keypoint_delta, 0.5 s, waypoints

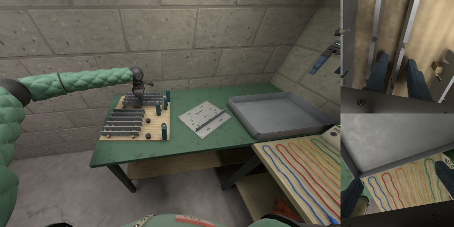R 693 223 502, 0 100 0, 100 0 3, 110. L -203 518 657, 0 100 -1, 0 -1 -100, 28. Base. Head -2 43. Camera 573, 0 69 72, 100 0 0

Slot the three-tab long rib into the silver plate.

R500500500 L500505500500500527500500472 B500500500
